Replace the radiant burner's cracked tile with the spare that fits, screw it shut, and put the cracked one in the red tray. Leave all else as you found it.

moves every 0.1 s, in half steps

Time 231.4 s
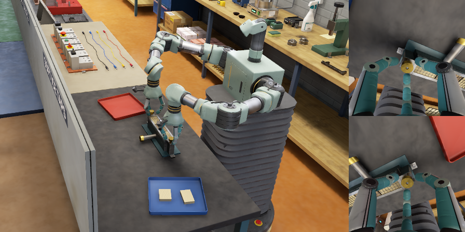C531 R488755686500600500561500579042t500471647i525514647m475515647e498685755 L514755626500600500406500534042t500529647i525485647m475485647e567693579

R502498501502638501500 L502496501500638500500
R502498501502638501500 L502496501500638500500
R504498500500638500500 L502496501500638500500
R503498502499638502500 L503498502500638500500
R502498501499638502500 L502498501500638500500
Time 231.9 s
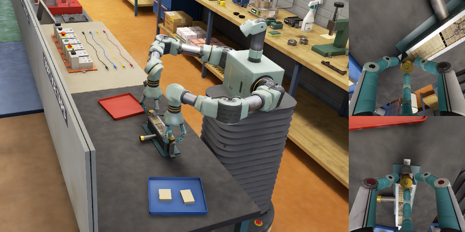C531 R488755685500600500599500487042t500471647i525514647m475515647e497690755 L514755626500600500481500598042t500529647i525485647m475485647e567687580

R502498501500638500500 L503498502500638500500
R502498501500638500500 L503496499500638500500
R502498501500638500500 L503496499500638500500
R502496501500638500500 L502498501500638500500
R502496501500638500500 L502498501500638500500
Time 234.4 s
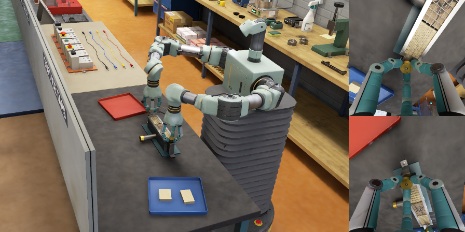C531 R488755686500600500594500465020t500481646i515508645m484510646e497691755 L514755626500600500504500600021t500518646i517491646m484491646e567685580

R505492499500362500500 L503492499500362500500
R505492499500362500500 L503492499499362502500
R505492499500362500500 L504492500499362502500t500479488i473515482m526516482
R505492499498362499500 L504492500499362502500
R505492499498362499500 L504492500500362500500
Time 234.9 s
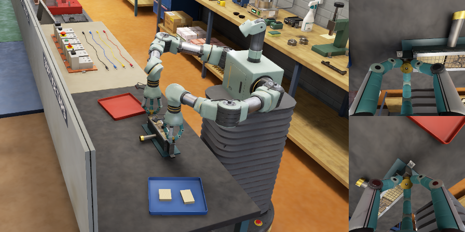C531 R487755686500600500578500563020t500481646i516508645m484510646e498686755 L514755626500600500416500554021t500518646i516491646m484491646e567691579

R505492499500362500500 L504492500500362500500
R505492499500362500500t500525485i470485478m529481478 L504492500500362500500
R505490499500360500500 L504490500500362500500
R507490500500360500500 L504490500500362500500
R507490500500362500500 L504490500500362500500
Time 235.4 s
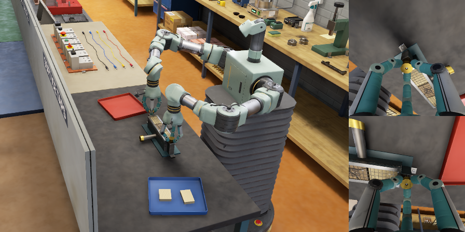C531 R487755686500600500484500599020t500482646i515509645m484510646e498682754 L514755626500600500411500455021t500518646i516490646m484491646e567696579

R507490500500362500500 L504490500499362502500
R506496501500362500500 L504490500499362502500i475516483m527515482
R504498500500362500500 L504498500500362500500
R504498500501362498500 L503500502500362500500t500478488i474516482m528515481e494546506
R504496500501362498500 L503498502500362500500
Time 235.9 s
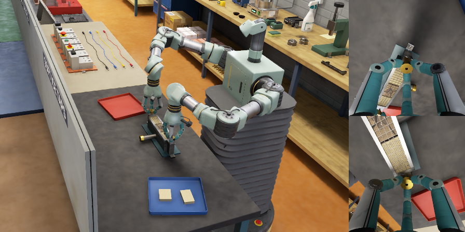C531 R487754686500600500407500536020t500482645i515509645m484511646e499678753 L514754626500600500494500400021t500517646i516491646m484491646e566703579

R504496500500362500500 L503498502500362500500
R504496500500362500500 L502496501500362500500
R503496502500370500500 L502496501500370500500
R503496502500408500500 L502496501500408500500
R503496502500452500500
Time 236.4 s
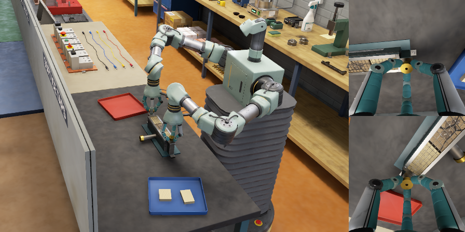C531 R488754686500600500417500444020t500482645i515509645m484510646e500675753 L514754626500600500579500439021t500517646i516491646m484491646e565711580

hold
Rt500521488i473485481m527482480
Rt500524486i470484478m529481477
R503496499500502500500
R502490501500508500500m530481477 L503490502500506500500
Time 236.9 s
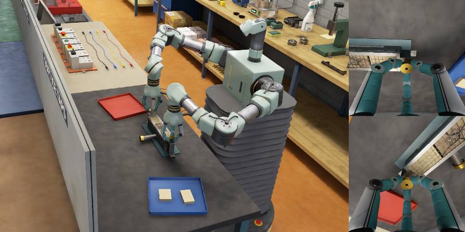C531 R488754686500600500421500438020t500482645i515509645m483510646e500675753 L514754626500600500583500444021t500517646i516491646m484491646e565711580

R502482501500516500500t500519491i477487485m524484484 L503482502500514500500
R503474502500524500500t500516492i479488487m522485486 L502474501500524500500
R503470502500528500500 L502470501500528500500
R503472502500526500500t500517491m522486486 L502470501500526500500
R502478501500520500500 L503478499500520500500
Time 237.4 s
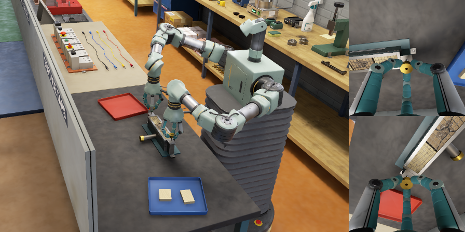C531 R488750686500600500412500452021t500482646i515509646m483510646e500673753 L514750626500600500573500431021t500517646i516491646m484491646e565707580

L503486499
Rt500519490i478488486m524485485
R502496501t500521489i475486483m527484482 L502496501
R502496501t500524487i472484480m529482479
Rt500525486i471484479m531482477
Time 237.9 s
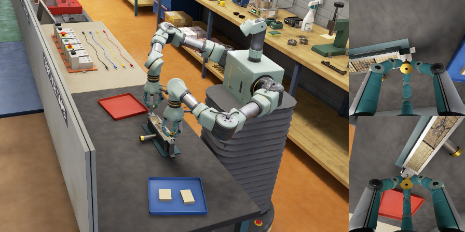C531 R488748686500600500410500456021t500482646i515509645m483510646e501672753 L514749626500600500569500428021t500517646i516491646m484491646e565705580

hold
Lt500479489i474516482m526516481
hold
R501498503
hold
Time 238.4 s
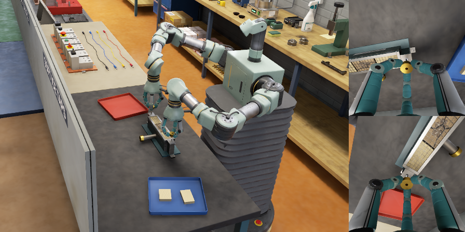C531 R488748686500600500410500456020t500482646i515509645m484510646e501672753 L514749626500600500570500428021t500518646i516491646m484491646e565705580

hold
R511496513500508500500 L512494486
R521494528500518500500 L522492469499496502500
R534492549499528502500 L539490444501492503500
R543492566499536502500 L548492428502490501500
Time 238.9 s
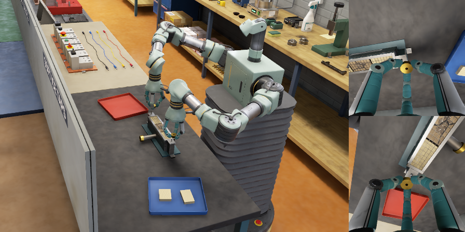C531 R489748688500600500408500462020t500482646i515509645m484510646e501672757 L516748623500600500570500429021t500518646i516491646m484491646e569705577

R549494576500542500500 L555506416500488500500
R549498579500546500500 L556522414500486500500
R546512572501546498500 L548554428500486500500
R539526564500546500500 L535578446500486500500
R532548548501546498500 L523594467498488499500
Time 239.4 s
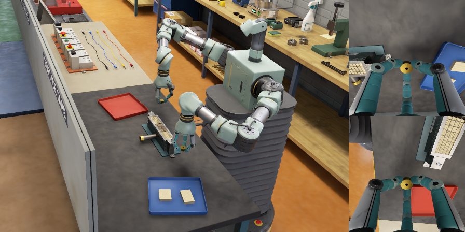C531 R500750705500600500400500496020t500482646i515509645m484510646e504673774 L528756605499600500577501437021t500518646i516491646m484491646e586710566

R523566536501546498500 L515592478498488499500
R516580525501546498500 L509576489
R511582518500542500500 L506558494
R509576512500532500500 L503538499
R508566507500520500500 L502526501t500483492i480512488m520512488
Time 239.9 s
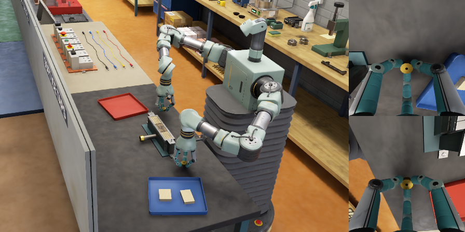C531 R503766711500600500404500529020t500482646i515509645m484511646e502684778 L529772601500600500581500441021t500518646i516491646m484491646e590720566

R504550505500510500500 L502514501t500494498i493504497m507504497
R502534501499504502500t500519490i477487485m524484484 Lt500501500i501500500m499500500
R502516501t500507497i492495496m509494496 Lt500502500i502499500m498499500
Rt500499500i501500500m499500500 L502496501t500503500i502499500m498499500
Rt500498500i502501500m499501500 Lt500504500i503498500m497498500
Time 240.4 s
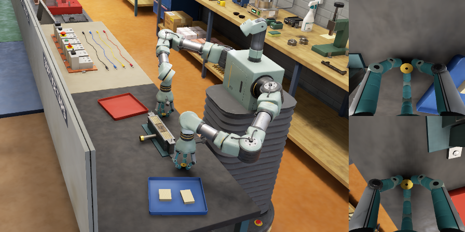C531 R504774711500600500406500533023t500481646i516509646m483511647e501690777 L529774601500600500581500441027t500521647i519490646m481490647e590721566

R502498501t500497500i502502500m498502500 Lt500509500i508495500m493495500
Rt500497500i503502500m497502500 Li507496500m493496500
Rt500491500i508505500m492504500 Li505497500
Rm493503500
Rm495502500
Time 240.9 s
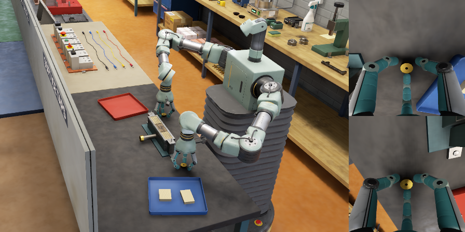C531 R503774711500600500406500533039t500472646i523514646m476515647e501690777 L529774601500600500581500441043t500530647i526485647m474485647e590721566

Ri503501501
hold
hold
R502478501500502500500 L502476501
R499458502500504500500t500496501i504502500m496502500 L501454503t500504500i503498500m497498500
R494448503500516500500t500487501i511507500m489506500 L498422508t500513500i511494500m489494500
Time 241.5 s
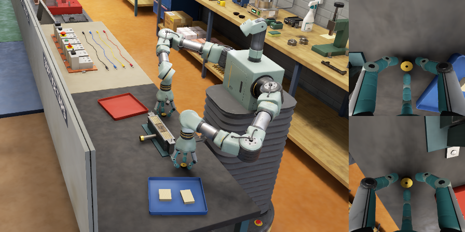C531 R503771711500600500406500534045t500469646i526515647m474516647e502688778 L529771601500600500581500441045t500530647i526485647m474485647e590720566

R485454505500528500500t500484500i514509500m486508500 L496404519t500520500i517490500m482490500
R480464507500538500500 L486392536t500520500i518489500m482489500
R477472508500542500500 L479396553
R477476508500544500500 L467422578
R477476508500544500500t500499500 L458454598
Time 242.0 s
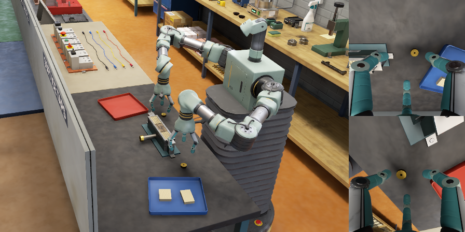C531 R499764712500600500418500557076t500454646i540524647m460523647e503685780 L526751610500600500581500441091t500553647i546473647m454473647e581708569

R477476508500544500500i501500500 L450480612i501500500
R477476508500544500500 L447492617502500501500
R477476508500544500500 L449496618
R477476508500544500500 L449498618
R477476508500544500500 L449498618
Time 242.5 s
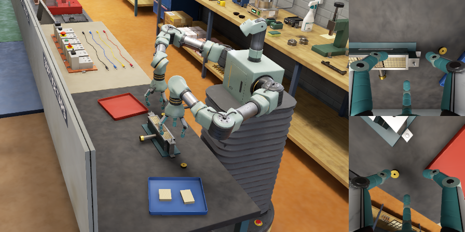C531 R494759714500600500441500581077t500453646i540523647m460523647e504684782 L514748635500600500581500441092t500554647i547473647m453473647e560707585

R478476506502544501500 L448500615
R478476506502544501500 L454510605
R478476506501544503500 L464526588
R478476506499544502500 L477540556
R479474504499542502500 L491546527
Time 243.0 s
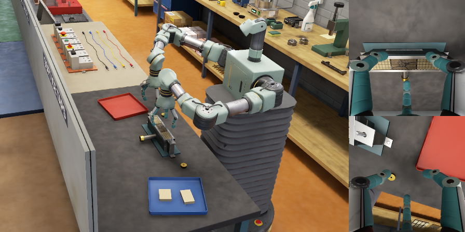C531 R489755716500600500468500595077t500453646i540523647m460523647e505683783 L505751655500600500581500441092t500554647i547473647m453473647e547709603

R479474504500542500500 L499540506
R479474504500542500500 L503530499
R481478505500540500500
R484482504500534500500 L503506499
R488486505500526500500
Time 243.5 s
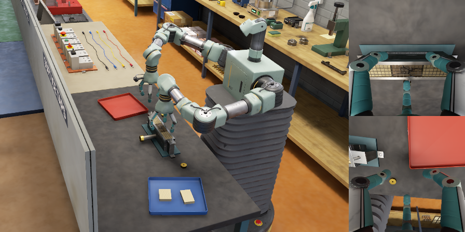C531 R483750717500600500502500600077t500453646i540523647m460523647e505682784 L504759657500600500581501441092t500554647i547473647m453473647e547714604

R492488502500518500500
R497492501502510501500
R501494498
hold
R504496498500500500500
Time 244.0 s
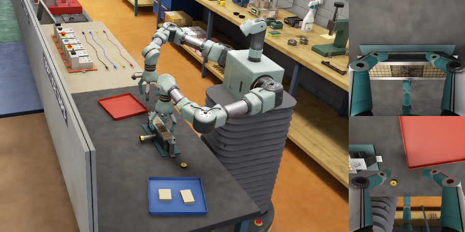C531 R482748717500600500510500599077t500453646i540523647m460523647e505681783 L503759657500600500581501441092t500554647i547473647m453473647e547714604

R503498499 L503496499
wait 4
R504496498 L504498498
hold
hold
Lt500492500i493504500m507504500
Lt500488500i490506500m510506500
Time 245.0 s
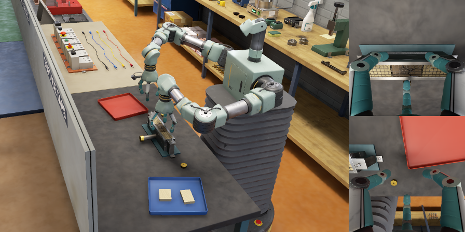C531 R482748717500600500510500599077t500453646i540523647m460523647e505681783 L504759657500600500581501441085t500550647i544475647m456474647e547714603

Lt500488500i490506500m510506500
Lt500488500i490506500m510506500
Lt500499499i498501499m503502499
Lt500497499i495502499m507504499
Lt500494498i491504498m512508497
Lt500492498
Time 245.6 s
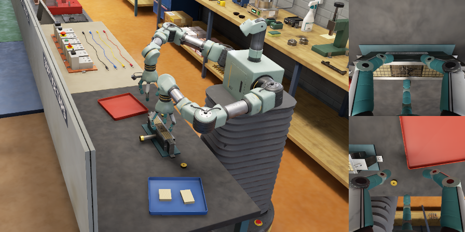C531 R482748717500600500510500599077t500453646i540523647m460523647e505681783 L504759657500600500581501441069t500542646i536481646m462477647e547714603

L503492499t500490498i490504498m514509497
L503486499
L503476499
L503466499i492501498
L503462499m513510497
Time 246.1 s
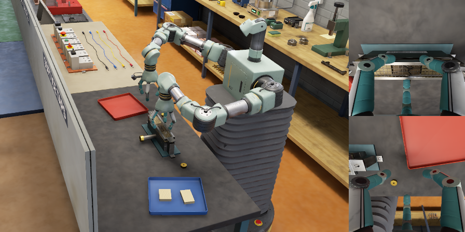C531 R482748717500600500510500599077t500453646i540523647m460523647e505681783 L504756657500600500581501441065t500539646i533483646m462477647e547712603

L503464499
L503474499
L503484499i492500499
hold
hold
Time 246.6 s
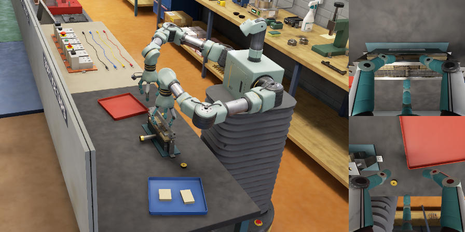C531 R482748717500600500510500599077t500453646i540523647m460523647e505681783 L504751657500600500581501441065t500539646i533483646m461478647e547708603

Li491499499
hold
L512492502
L527486509i492504498m515508497
L549480519
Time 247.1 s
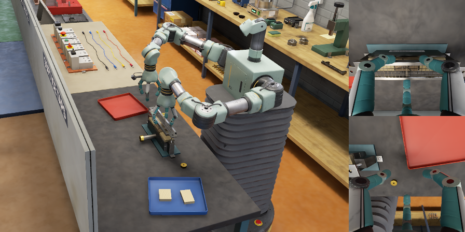C531 R482749717500600500510500599077t500453646i540523647m460523647e505681783 L506750658500600500581501441065t500539646i533483646m461477647e547708603

L571482529499498502500
L591490538
L604504544i491501498m514510497e501534503
Re499498495 L601530542e500556512
L584562534e506574510
